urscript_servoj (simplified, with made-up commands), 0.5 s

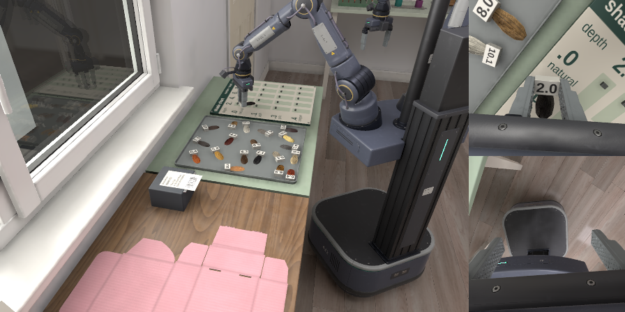R joints -25 11 5 106 -19 74 37, 361 -108 241, 0 0 -100, 0 -100 0, 110. L joints 19 27 -33 93 0 49 44, 365 526 70, 0 0 -100, 100 1 0, 29. Torso joints 430. Base. Camera -992 1068 815, 77 -29 -58, -35 -94 0
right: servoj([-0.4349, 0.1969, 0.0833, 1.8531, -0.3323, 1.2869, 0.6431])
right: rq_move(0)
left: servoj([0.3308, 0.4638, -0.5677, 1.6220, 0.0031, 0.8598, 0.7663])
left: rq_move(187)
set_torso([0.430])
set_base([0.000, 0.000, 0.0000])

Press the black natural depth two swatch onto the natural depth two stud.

right: servoj([-0.4355, 0.1951, 0.0837, 1.8547, -0.3320, 1.2874, 0.6440])
left: servoj([0.3632, 0.6488, -0.3893, 1.3652, -0.0551, 0.9482, 0.3635])
left: rq_move(210)
set_base([0.000, 0.000, 0.0001])
